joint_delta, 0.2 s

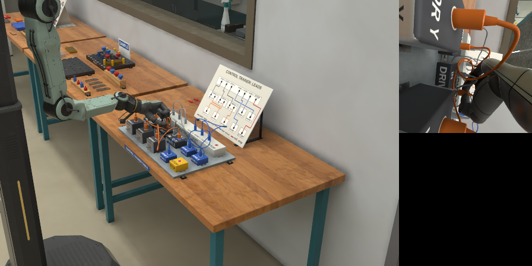R joints -21 -2 84 -62 -38 7, 624 42 77, 47 -70 -54, 85 52 7, 1, tips 21 41 129, 26 67 132, 8 54 76, -14 51 68. Torso joints 735. Base. Camera -389 -1844 1078, 48 76 -44, 85 -53 1

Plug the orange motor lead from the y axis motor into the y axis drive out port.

R500500502505499495499t501500498i499504497m500499509r500497508 B500500500
